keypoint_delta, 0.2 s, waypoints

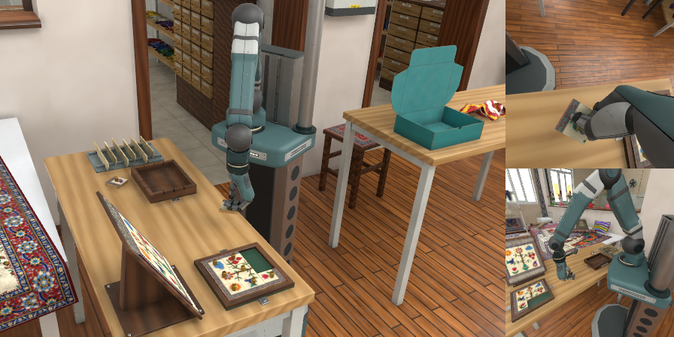R -38 777 1258, -57 80 21, 75 60 -27, 0, tips 45 50 117, 20 43 118, 5 41 112. Base. Camera 864, 2 46 89, 100 -5 0

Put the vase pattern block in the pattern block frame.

R511496449512500524510500519t497500501i500500500 B500500500
